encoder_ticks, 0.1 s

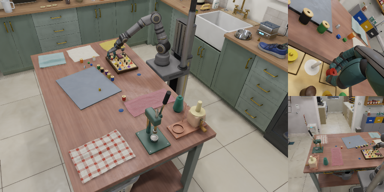R joints 64 14 43 117 -35 17 27, 480 -175 43, 0 -3 -100, 92 -38 1, 14, tips 12 27 104, 20 53 105, 5 54 105. Torso joints 522. Base. Camera 1108 1440 1084, -39 -65 -65, -87 49 4
2775,2211,2541,3381,1655,2245,2357,14,12,27,104,20,53,105,5,54,105,522,0,0,2048

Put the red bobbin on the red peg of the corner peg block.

2779,2209,2544,3380,1660,2246,2353,16,12,26,104,20,54,105,5,56,105,522,0,0,2048
